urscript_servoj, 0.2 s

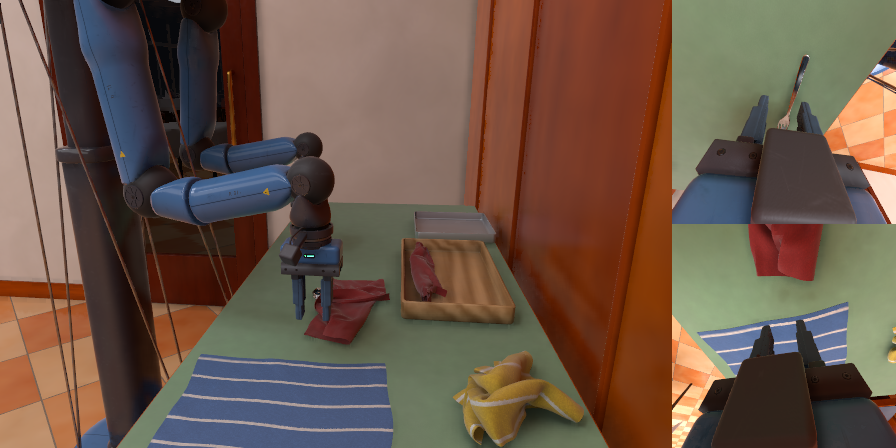R joints 15 2 102 0 -104 -104, 432 -309 89, 0 0 -100, 100 0 0, 34. L joints -10 -15 116 0 -101 -74, 340 172 73, 0 1 -100, -99 -11 0, 43. Torso joints 728. Base. Camera 568 -1043 468, -12 95 -29, 99 13 -1
servoj([0.2557, 0.0285, 1.7884, -0.0037, -1.8174, -1.8226]) # right
rq_move(162) # right
servoj([-0.1700, -0.2540, 2.0181, -0.0063, -1.7630, -1.2906]) # left
rq_move(138) # left
set_torso([0.728])
set_base([0.000, 0.000, 0.0000])

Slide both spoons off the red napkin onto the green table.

servoj([0.2319, 0.0183, 1.7964, -0.0032, -1.8152, -1.7993]) # right
servoj([-0.3211, -0.1871, 1.9629, -0.0004, -1.7696, -1.0773]) # left
rq_move(130) # left
set_base([0.000, 0.000, -0.0002])
